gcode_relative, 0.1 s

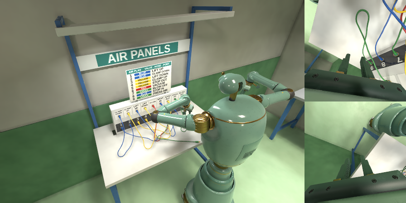R 323 -498 277, 15 14 -98, -64 76 1, 31. L 405 70 214, 23 -38 -90, 86 51 0, 31. Base. Camera -477 803 1079, 76 -33 -55, -42 -90 -4

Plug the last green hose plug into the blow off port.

T2 G91 G1 X-17.0 Y1.5 Z-13.0 A0.0 B0.2 C-5.9 S31.3
